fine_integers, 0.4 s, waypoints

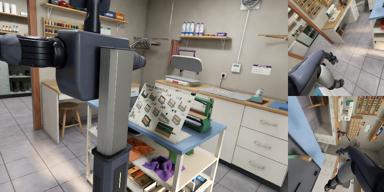R 517 -737 165, -24 -78 -57, 95 -31 3, 96, tips 15 -12 123, 23 106 124, 6 106 125, -10 40 66, -21 39 60. L 680 234 340, 0 0 -100, -71 71 0, 56, tips 15 -11 124, 23 -83 125, 7 -83 125, -10 -40 66, -21 -39 60. Base. Camera -629 544 499, 55 -80 -24, -81 -58 10
51713,-73682,16485,19345,13799,-9788,9600,1508,-1226,12300,2328,10556,12428,617,10632,12533,-974,4030,6615,-2118,3946,5995,68007,23418,33995,12033,-29012,-18,5646,1529,-1112,12440,2345,-8252,12533,666,-8263,12514,-972,-4005,6610,-2117,-3899,5965,0,0,0

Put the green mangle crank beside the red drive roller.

51736,-73695,13865,19350,13795,-9780,8139,1510,-150,12408,2325,9095,12546,616,9462,12532,-978,4038,6626,-2102,3953,6000,67993,23442,34004,12035,-29009,-14,5645,1522,-1131,12441,2341,-8235,12532,668,-8247,12511,-979,-4033,6561,-2093,-3894,5969,0,-1,1
